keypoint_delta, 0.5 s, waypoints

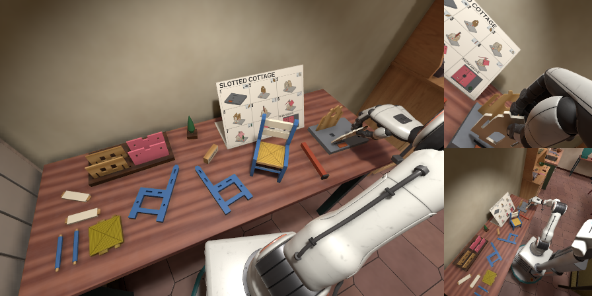R 549 570 557, -1 87 50, -32 -48 82, 1, tips 21 54 176, 34 76 178, 9 76 178, -14 61 79, -31 59 72. Base. Camera 726, 0 78 63, 100 0 0

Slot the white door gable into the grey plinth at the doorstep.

R500512499499498504502502497t501516495i498494497m499493496r500500500l501500500
